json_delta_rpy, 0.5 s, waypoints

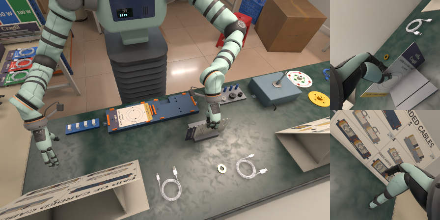R 523 -403 108, 0 0 -100, 100 0 0, 81, tips 13 -10 103, 18 89 104, 3 90 105. L 571 201 98, 1 0 -100, -100 0 -1, 0, tips 13 -33 104, 18 -42 105, 3 -42 106. Base. Camera 877 -99 723, -56 18 -81, 28 96 2

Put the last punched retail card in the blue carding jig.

{"right": {"position": {"x": -0.1, "y": -0.1, "z": 0.1}, "thumb": {"thumb_x": 0.0, "thumb_y": 0.1, "thumb_z": 0.0}, "index": {"index_x": 0.0, "index_y": -0.1, "index_z": 0.0}}, "left": {"position": {"x": -27.6, "y": -11.8, "z": 47.2}, "rotation": {"roll": 0.3, "pitch": 2.2, "yaw": 0.0}, "thumb": {"thumb_x": 1.0, "thumb_y": -10.3, "thumb_z": -3.4}, "index": {"index_x": -0.9, "index_y": 6.7, "index_z": -2.6}, "middle": {"middle_x": 0.4, "middle_y": 3.3, "middle_z": -1.6}}, "base": {"forward": 0.2, "left": -0.3, "turn_left": 0.0}}
